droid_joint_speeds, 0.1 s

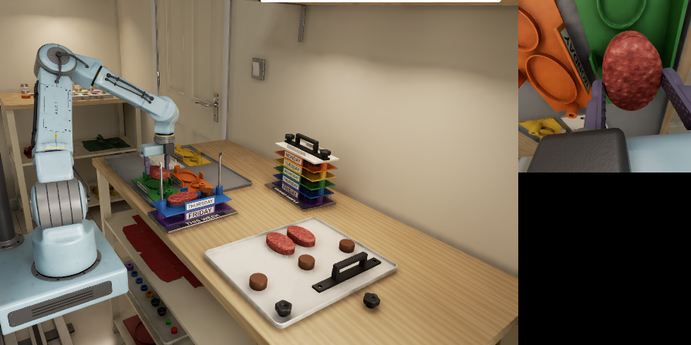R joints -82 42 -79 120 27 72 48, 420 182 71, -1 -1 -100, -100 0 1, 57. Torso joints 468. Base. Camera -85 -985 546, 57 74 -36, 80 -60 6

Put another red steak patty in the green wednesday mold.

[-0.05, 0.02, 0.00, 0.00, 0.02, 0.01, 0.04, 0.34, -0.003, 0.000, 0.000, 0.00]
